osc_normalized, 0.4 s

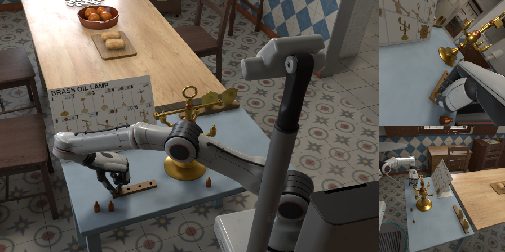R 458 475 789, -16 -11 -98, 28 -96 6, 0, tips 21 50 176, 23 78 179, 9 62 99, -14 57 88, -30 57 79. Camera -686 578 1975, 75 -24 -62, -27 -96 5

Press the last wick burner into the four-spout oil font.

[0.002, 0.001, 0.180, 0.000, 0.000, 0.000, 1.00, 0.000, 0.000, 0.000, 0.000, 0.000, 0.000, 0.000, 0.000, -0.032, 0.001, 0.006, -0.030, -0.004, 0.006, -0.016]
